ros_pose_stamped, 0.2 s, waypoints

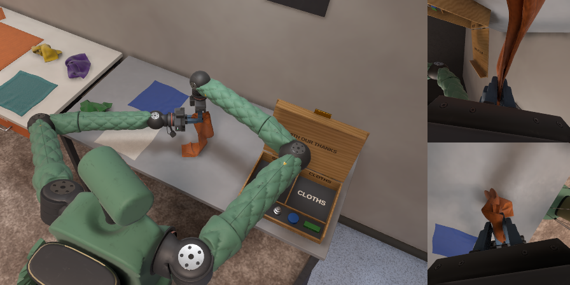R 763 62 1038, 0 0 -100, -88 -48 0, 30. L 765 59 1013, 48 -88 -1, 88 48 -1, 8. Base. Camera -274 -430 2258, 59 23 -78, 41 -91 4
right_pose: {position: {x: 0.7631, y: 0.0621, z: 1.0378}, orientation: {x: 0.861, y: -0.509, z: 0.000, w: 0.001}}
right_gripper: {position: 0.0302}
left_pose: {position: {x: 0.7653, y: 0.0591, z: 1.0127}, orientation: {x: 0.360, y: 0.612, z: -0.362, w: 0.604}}
left_gripper: {position: 0.0075}
base: {forward: 0.0000, left: 0.0000, turn_left: 0.000}

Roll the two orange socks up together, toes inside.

right_pose: {position: {x: 0.7647, y: 0.0597, z: 1.0487}, orientation: {x: 0.859, y: -0.512, z: 0.000, w: 0.002}}
right_gripper: {position: 0.0332}
left_gripper: {position: 0.0058}
base: {forward: -0.0001, left: 0.0002, turn_left: 0.000}
